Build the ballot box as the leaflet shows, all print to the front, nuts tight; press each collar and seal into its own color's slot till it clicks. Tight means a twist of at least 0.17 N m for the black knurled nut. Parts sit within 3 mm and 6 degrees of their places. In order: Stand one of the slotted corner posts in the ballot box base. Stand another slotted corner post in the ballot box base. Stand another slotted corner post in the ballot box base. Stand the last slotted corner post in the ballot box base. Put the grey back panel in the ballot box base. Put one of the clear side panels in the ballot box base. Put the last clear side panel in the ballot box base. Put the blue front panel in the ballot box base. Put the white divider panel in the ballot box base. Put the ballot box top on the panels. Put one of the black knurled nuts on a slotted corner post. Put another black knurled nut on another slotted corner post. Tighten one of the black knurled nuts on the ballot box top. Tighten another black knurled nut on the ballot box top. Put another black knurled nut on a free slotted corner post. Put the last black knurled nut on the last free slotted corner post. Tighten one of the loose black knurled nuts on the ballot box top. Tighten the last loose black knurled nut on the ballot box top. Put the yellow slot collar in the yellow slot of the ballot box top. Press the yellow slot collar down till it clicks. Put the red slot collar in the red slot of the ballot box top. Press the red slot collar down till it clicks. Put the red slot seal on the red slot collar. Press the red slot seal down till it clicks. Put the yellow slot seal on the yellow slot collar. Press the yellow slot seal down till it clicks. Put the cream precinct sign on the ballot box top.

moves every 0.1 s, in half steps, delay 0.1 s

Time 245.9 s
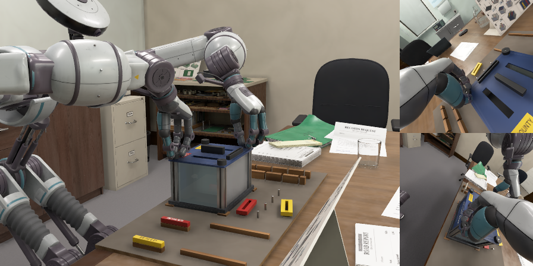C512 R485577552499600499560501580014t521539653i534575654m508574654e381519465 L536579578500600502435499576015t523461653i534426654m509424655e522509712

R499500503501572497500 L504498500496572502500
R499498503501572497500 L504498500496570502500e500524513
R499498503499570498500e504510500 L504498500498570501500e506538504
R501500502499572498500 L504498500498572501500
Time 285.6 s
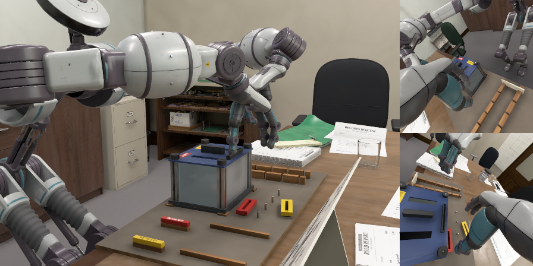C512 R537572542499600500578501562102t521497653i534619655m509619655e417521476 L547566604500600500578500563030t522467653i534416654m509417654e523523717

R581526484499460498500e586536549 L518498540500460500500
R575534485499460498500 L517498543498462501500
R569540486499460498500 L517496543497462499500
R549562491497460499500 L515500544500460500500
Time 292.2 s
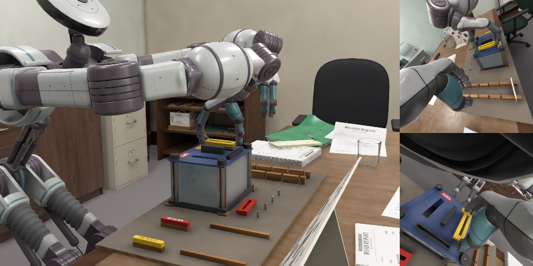C512 R517575579503600506406500535088t520504653i534613655m508612655e455529505 L557565632501600500498500600030t522467653i534416654m509417654e502524754

hold
hold
Rt504509500
Rt505509500
hold
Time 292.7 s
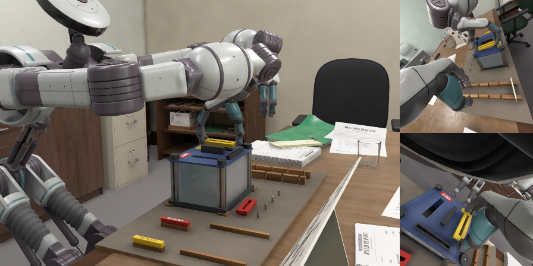C512 R517575579502600507406500535088t522504653i534614655m508612655e455530505 L557565632501600500498500600030t522467653i534416654m509417654e502524754

Rt502508500i500496500
Rt498508500
Rt496508500
hold
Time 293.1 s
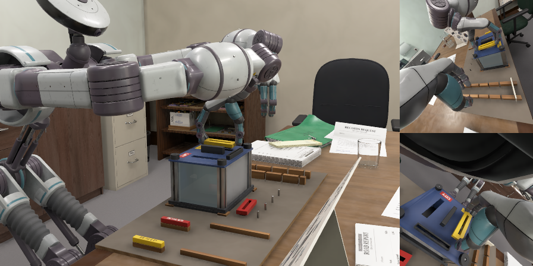C512 R517575579502600507406500535089t523504653i534614654m508612655e455530505 L557565632501600500498500600030t522467653i534416654m509417654e502524754

hold
hold
R500504500501498497500e496490497
R501508502e496488497
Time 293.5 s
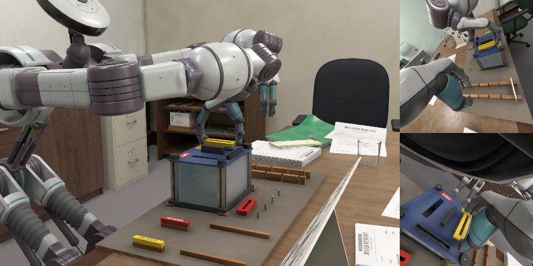C512 R517575579502600507406500535088t520504653i534614654m508612655e455529505 L557565632501600500498500600030t522467653i534416654m509417654e502524754

R501508502502498499500e497482499
R500506500e497484499
R502504499e497488499
hold
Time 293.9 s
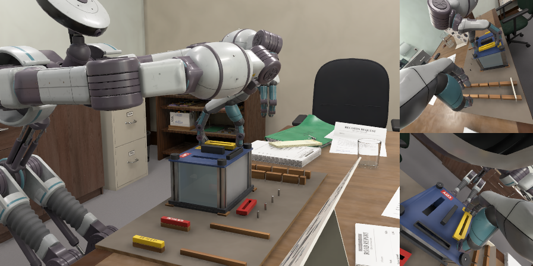C512 R517577579503600508406500534088t520504653i534614654m508612655e455527505 L557565632501600500498500600030t522467653i534416654m509417654e502524754

R499504498
R498502496
R498502496
hold
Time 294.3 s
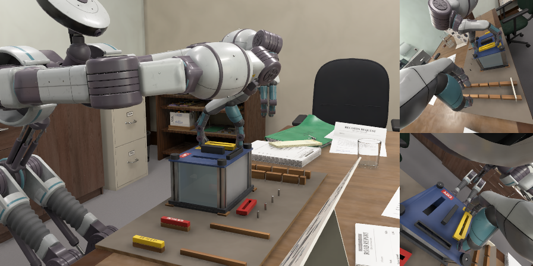C512 R517578578503600508406500534088t520504653i534614654m508612655e454526504 L557565632501600500498500600030t522467653i534416654m509417654e502524754

R502502499496500502500
R503502501494500501500
R503502505490500503500
R503502505490500503500
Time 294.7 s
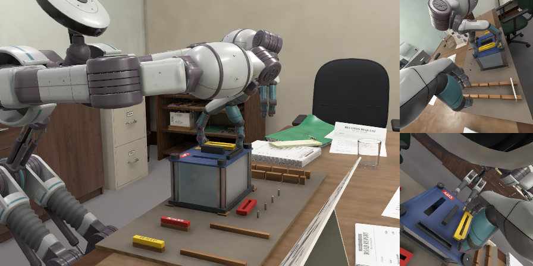C512 R517578578503600505406501534089t520504653i534614654m508612655e456526506 L557565632501600500498500600030t522467653i534416654m509417654e502524754

R502502504492500502500
hold
hold
hold
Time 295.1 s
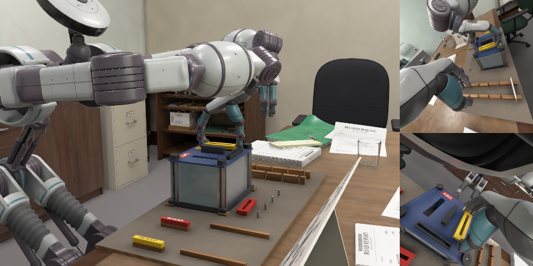C512 R517578579501600501406501534088t520504653i534614654m509612655e457525507 L557565632501600500498500600030t522467653i534416654m509417654e502524754

hold
R500498500
R500494500502500499500
R499494498508504498500
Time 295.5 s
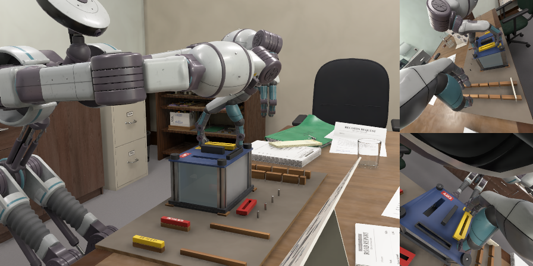C512 R517577579502600501406501534088t520504653i534614654m509612655e457525507 L557565632501600500498500600030t522467653i534416654m509417654e502524754

R498496496514508497500
R498500496e484508481
R499502498504504500500e495500494
R500500500e496496497
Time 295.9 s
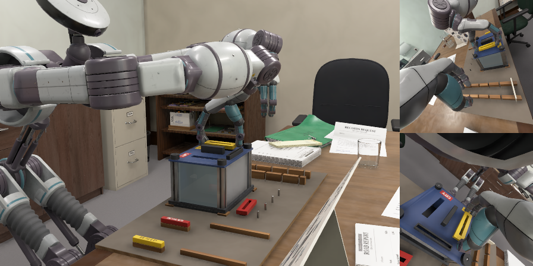C512 R517577578503600507407500538088t520504653i534614654m509612655e454526504 L557565632501600500498500600030t522467653i534416654m509417654e502524754

hold
hold
hold
hold
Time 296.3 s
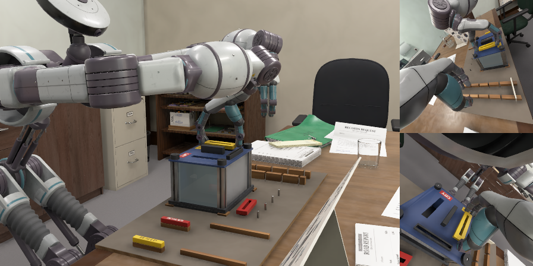C512 R517577578503600507407500538088t520504653i534614654m509612655e454526504 L557565632501600500498500600030t522467653i534416654m509417654e502524754

hold
R500502500502498499500
hold
hold
R500502500
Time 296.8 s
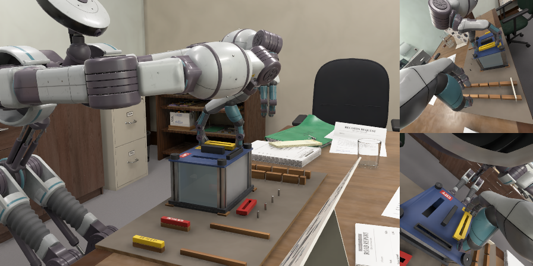C512 R517577578503600508407500537088t520504653i534614654m509612655e454526504 L557565632501600500498500600030t522467653i534416654m509417654e502524754

R499504498
R498504496
R500502496
hold
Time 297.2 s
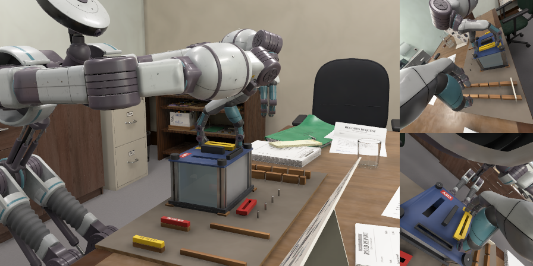C512 R517578578503600508407500537088t520504653i534614654m509612655e454527503 L557565632501600500498500600030t522467653i534416654m509417654e502524754

R502502499498500501500
R503502501495500503500
R502502504490500503500
R500500504490500503500
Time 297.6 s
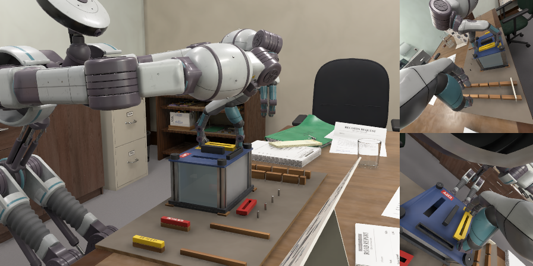C512 R517578578502600506407500537088t519504653i534614654m508612655e455526505 L557565632501600500498500600030t522467653i534416654m509417654e502524754

R499500503492500502500
hold
hold
hold
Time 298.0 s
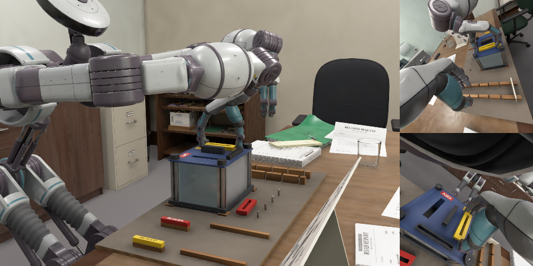C512 R517578578501600501407500537088t519504653i534614654m508612655e456525506 L557565632501600500498500600030t522467653i534416654m509417654e502524754

hold
Rt501504500i500498500m500498500
Rt499500500i499500500m500499500
Rt500499500i500501500m500501500
Ri500501500
Rt500499500i500501500m500502500
Ri500502500
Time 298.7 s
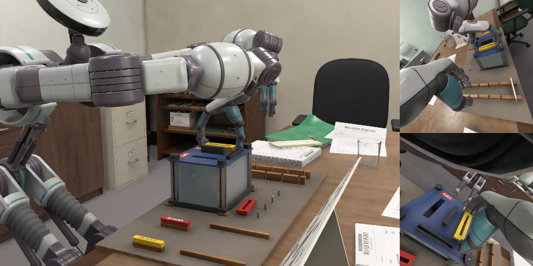C512 R517578578501600501407500537092t519502653i534615654m508613655e456525506 L557565632501600500498500600030t522467653i534416654m509417654e502524754

Rt500497500i500503500m500503500
Rt501497500i500502500m500502500
Ri500499500
Rt502500501
R501494502
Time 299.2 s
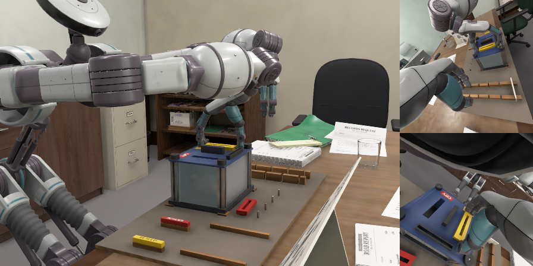C512 R517578578501600501407500537097t520500653i534617654m509616655e456525506 L557565632501600500498500600030t522467653i534416654m509417654e502524754

R501484502500498500500
R502478504498496501500e504480509
R501482502
R501490502
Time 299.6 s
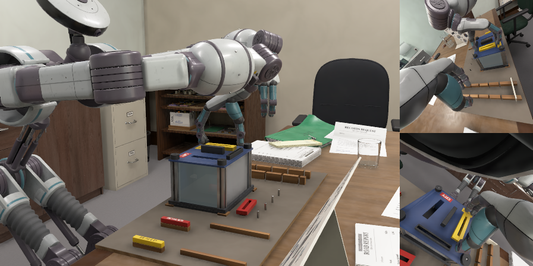C512 R517575579501600501407500536096t521500654i534616654m509616655e456524507 L557565632501600500498500600030t522467653i534416654m509417654e502524754

R499498498
hold
hold
hold
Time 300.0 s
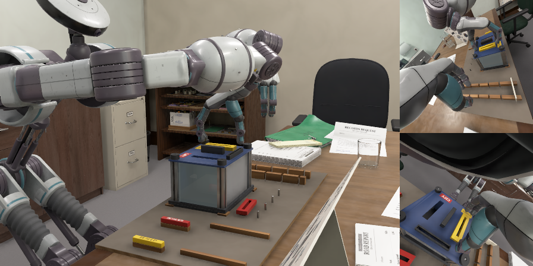C512 R517574579501600501407500536096t521500654i534616654m509616655e456523507 L557565632501600500498500600030t522467653i534416654m509417654e502524754

Ri500496501m501499500
Rt500503500i500493501m501495500
Rt500507500i500490501m500492500
Rt500510500i500489500m500490500
Rt500510500i500490500m500489500
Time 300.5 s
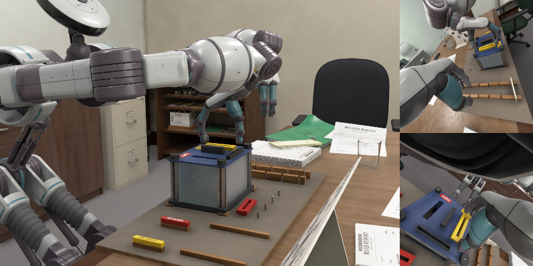C512 R517574579501600501407500536081t521506654i533606655m509608655e456523507 L557565632501600500498500600030t522467653i534416654m509417654e502524754

Rt500509500i500498500m500495500
Rt500507500i500497500m500495500
Rt500502500m500497500
Rt500502500
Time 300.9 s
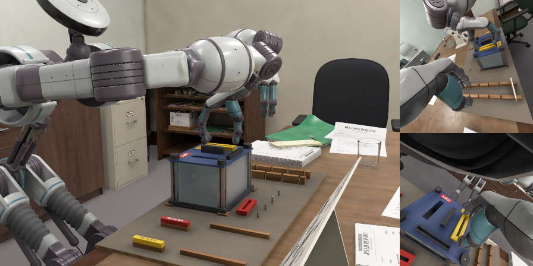C512 R517574579501600501407500536065t521515654i533600655m509601655e456523507 L557565632501600500498500600030t522467653i534416654m509417654e502524754

Rm500498499
Rt500506499i500497499m500496499
Rt500501500i500499500m500499500
hold
R500504500t500498500i500501500m500502500
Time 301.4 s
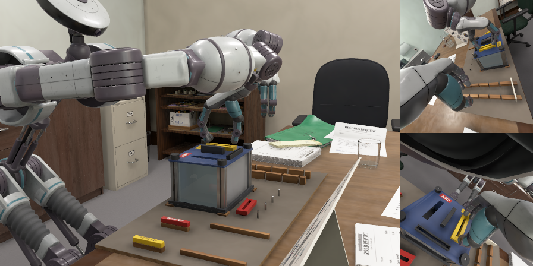C512 R517574579501600501407500536061t521517653i533599655m509598654e456523507 L557565632501600500498500600030t522467653i534416654m509417654e502524754

R500510500
R500512500
R500510500
R500510500
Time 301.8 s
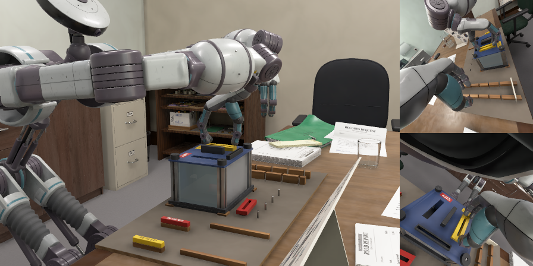C512 R517576579500600501407500536062t521517653i533599654m509599654e457524507 L557565632501600500498500600030t522467653i534416654m509417654e502524754

R500512500
hold
Ri501501500
Rm500500501
Rt501501500i501502501
R502512499
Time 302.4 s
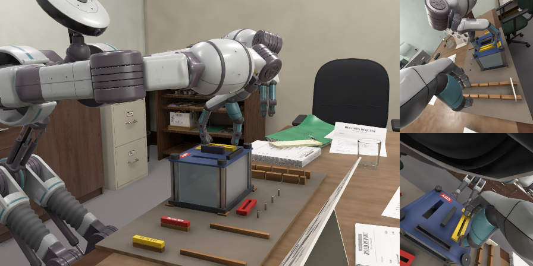C512 R517576579500600501407500536062t521516653i534598654m509599654e457524507 L557565632501600500498500600030t522467653i534416654m509417654e502524754

hold
hold
R500498500t500501500 L498502483500502500500t500504500i500496500m500496500
R501482497499502498500 L493506463500506500500t500508500i500493500m500492500
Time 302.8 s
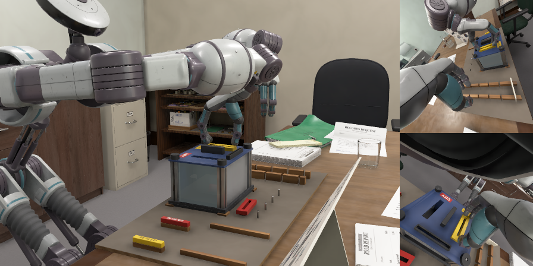C512 R517576579500600501407500536062t521516653i534598655m509599655e457524507 L557565632501600500498500600030t522467653i534416654m509417654e502524754

R497466490499514498500i500501500e487480487 L483510433501512502500t500511500i500490500m500489500e534488456
R495456480500526500500e474474475 L476512410501516502500t500511500i500489500m500489500e543484439
R488462466500536500500i499499499e460478460 L471512392500518500500t500511500i500489500m500489500e550486424
R483470452502540499500e447484446 L470514385500518500500t500511500i500489500m500489500e553492418
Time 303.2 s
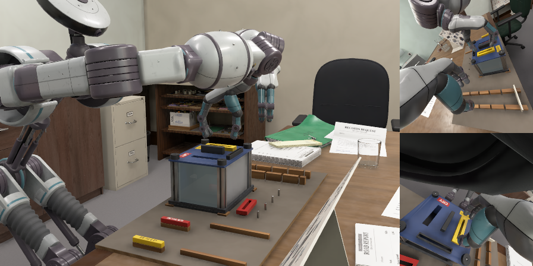C512 R517569576500600500411500546062t521517653i534600655m509599655e454521505 L554567618500600500506500600055t522479653i534405655m509404654e508523746

R482480444502542499500 L470516385500518500500t500512500i500489500m500489500e548492412
R480486441500542500500 L470516385500518500500t500512500i500489500m500489500e546492408
R480492441500542500500 L470516385499518498500t500512500i500489500m500489500e542494404
R478496442500540500500 L471516387497520499500t500511500i500489500m500489500e540504400
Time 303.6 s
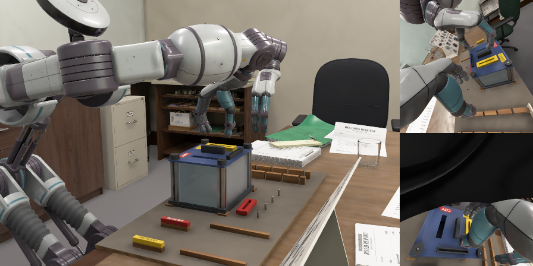C512 R512565564501600499432501573062t521517653i533599654m509599655e440518491 L547571592500600501521500598086t521495653i534389655m509388654e520520723

R480498441500540500500 L470516385498520501500t500508500i500492500e536502396
R480502441501542502500 L469518388500518500500e532506393
R480498441502542499500 L470514385499518498500e527506391
R477502440502542499500 L469518388500520500500e521510389
